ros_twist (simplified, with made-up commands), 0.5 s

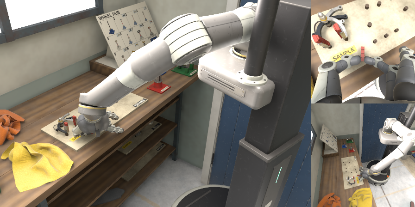R 401 469 27, 53 -19 -82, -24 -97 7, 7, tips 0 -18 158, 30 107 171, 0 13 160, -30 109 170. Base. Camera -490 849 768, 66 -52 -54, -61 -80 2

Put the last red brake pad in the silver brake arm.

twist: {linear: {x: 0.055, y: -0.090, z: 0.068}, angular: {x: 0.02, y: 0.30, z: 0.34}}
gripper: {position: 0.000}
thumb: {thumb_x: 0.000, thumb_y: -0.002, thumb_z: 0.001}
index: {index_x: 0.000, index_y: -0.009, index_z: 0.004}
middle: {middle_x: 0.000, middle_y: 0.000, middle_z: 0.000}
ring: {ring_x: 0.000, ring_y: -0.017, ring_z: 0.009}
cmd_vel: {linear: {x: 0.000, y: 0.000}, angular: {z: 0.000}}
